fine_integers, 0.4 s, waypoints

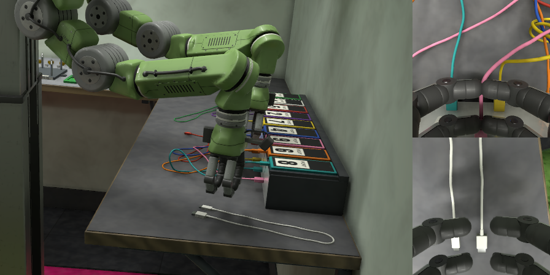R 385 -373 68, 0 1 -100, -41 -91 -1, 15, tips 18 -16 130, 18 16 131, -18 16 130, -18 -16 131. L 487 -90 88, -8 1 -100, 17 99 0, 0, tips 19 6 130, 18 -6 131, -18 -7 130, -18 8 131. Base. Camera 190 -1385 523, 14 94 -31, 99 -12 8
38531,-37336,6776,-30665,6504,0,1517,1841,-1562,13047,1842,1555,13093,-1842,1554,13022,-1842,-1610,13079,48718,-9048,8803,-2598,-30468,-91,0,1866,649,13041,1842,-638,13089,-1842,-713,13048,-1842,770,13052,0,0,0

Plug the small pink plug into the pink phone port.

38472,-37261,6839,-30671,6506,-15,1627,1843,-1635,13058,1842,1544,13100,-1842,1624,13022,-1842,-1597,13017,48604,-9048,8753,-2612,-30588,-6,1402,1863,1637,13020,1842,-1618,13060,-1842,-1617,13045,-1842,1585,13047,4,-13,-1
